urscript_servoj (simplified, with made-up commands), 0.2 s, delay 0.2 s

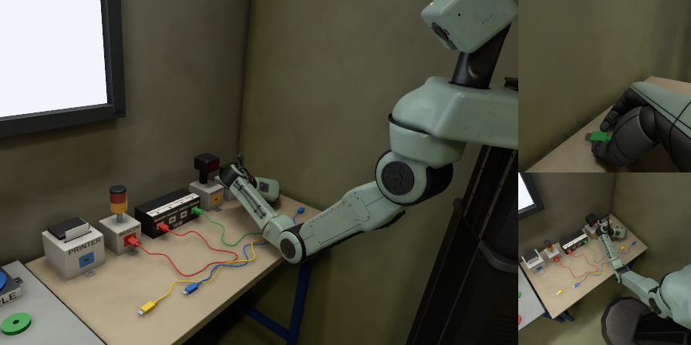R joints 39 33 75 -59 -98 135, 434 -572 17, 9 -74 -66, -99 -13 1, 9, tips 21 36 149, 21 76 150, 8 52 90, -13 49 80. Torso joints 511. Base. Camera 283 722 666, 14 -91 -40, -98 -19 10
servoj([0.6880, 0.5728, 1.3075, -1.0378, -1.7134, 2.3633])
rq_move(236)
set_thumb([0.021, 0.036, 0.149])
set_index([0.021, 0.076, 0.150])
set_middle([0.008, 0.052, 0.090])
set_ring([-0.013, 0.049, 0.080])
set_torso([0.511])
set_base([0.000, 0.000, 0.0000])

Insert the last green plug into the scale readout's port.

servoj([0.6878, 0.5696, 1.3094, -1.0373, -1.7143, 2.3603])
rq_move(255)
set_thumb([0.020, 0.042, 0.148])
set_index([0.022, 0.068, 0.149])
set_ring([-0.013, 0.048, 0.079])
set_base([0.000, 0.000, -0.0002])
